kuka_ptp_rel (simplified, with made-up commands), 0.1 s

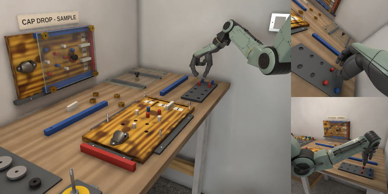R joints 9 24 84 29 -84 -49, 686 18 78, 0 0 -100, 72 69 1, 23, tips 20 35 149, 31 77 150, 9 77 150, -14 49 80. Torso joints 741. Base. Camera -375 684 455, 87 -30 -39, -32 -95 0

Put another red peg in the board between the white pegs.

PTP_REL {A1 -0.12, A2 -0.24, A3 -0.36, A4 -0.02, A5 0.59, A6 -0.19}
GRIP(23.5)
